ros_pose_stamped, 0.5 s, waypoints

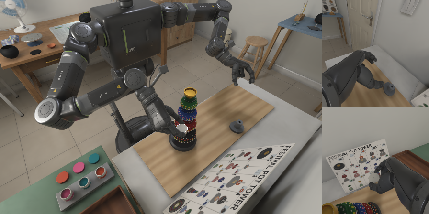R 520 -122 1048, 43 57 -70, 80 -60 0, 21, tips 15 22 124, 15 70 125, 6 45 63, -10 43 56, -22 42 51. L 477 336 997, 69 -29 -67, -39 -92 0, 70, tips 15 -4 125, 24 -89 126, 6 -89 126, -10 -40 66, -21 -39 59. Base. Camera 749 -382 1515, -55 41 -73, 61 79 -1
right_pose: {position: {x: 0.5204, y: -0.1216, z: 1.0479}, orientation: {x: -0.824, y: -0.412, z: -0.348, w: 0.171}}
right_gripper: {position: 0.0206}
right_thumb: {thumb_x: 0.0148, thumb_y: 0.0216, thumb_z: 0.1242}
right_index: {index_x: 0.0152, index_y: 0.0699, index_z: 0.1253}
right_middle: {middle_x: 0.0064, middle_y: 0.0446, middle_z: 0.0630}
right_ring: {ring_x: -0.0101, ring_y: 0.0434, ring_z: 0.0557}
right_little: {little_x: -0.0219, little_y: 0.0416, little_z: 0.0512}
left_pose: {position: {x: 0.4768, y: 0.3363, z: 0.9967}, orientation: {x: 0.895, y: -0.180, z: 0.401, w: 0.079}}
left_gripper: {position: 0.0701}
left_thumb: {thumb_x: 0.0148, thumb_y: -0.0042, thumb_z: 0.1246}
left_index: {index_x: 0.0237, index_y: -0.0891, index_z: 0.1258}
left_middle: {middle_x: 0.0061, middle_y: -0.0894, middle_z: 0.1255}
left_ring: {ring_x: -0.0097, ring_y: -0.0402, ring_z: 0.0656}
left_little: {little_x: -0.0210, little_y: -0.0388, little_z: 0.0593}
base: {forward: 0.0000, left: 0.0000, turn_left: 0.000}

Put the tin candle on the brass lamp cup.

right_pose: {position: {x: 0.4794, y: -0.0647, z: 1.1358}, orientation: {x: -0.774, y: -0.501, z: -0.327, w: 0.209}}
right_gripper: {position: 0.0061}
right_thumb: {thumb_x: 0.0160, thumb_y: 0.0300, thumb_z: 0.1226}
right_index: {index_x: 0.0161, index_y: 0.0618, index_z: 0.1238}
right_ring: {ring_x: -0.0102, ring_y: 0.0437, ring_z: 0.0554}
right_little: {little_x: -0.0215, little_y: 0.0416, little_z: 0.0512}
left_pose: {position: {x: 0.4759, y: 0.3367, z: 0.9972}, orientation: {x: 0.895, y: -0.180, z: 0.401, w: 0.079}}
left_thumb: {thumb_x: 0.0150, thumb_y: -0.0044, thumb_z: 0.1246}
left_index: {index_x: 0.0237, index_y: -0.0893, index_z: 0.1258}
left_middle: {middle_x: 0.0065, middle_y: -0.0900, middle_z: 0.1255}
left_ring: {ring_x: -0.0098, ring_y: -0.0408, ring_z: 0.0649}
left_little: {little_x: -0.0213, little_y: -0.0395, little_z: 0.0586}
base: {forward: 0.0008, left: -0.0001, turn_left: 0.000}
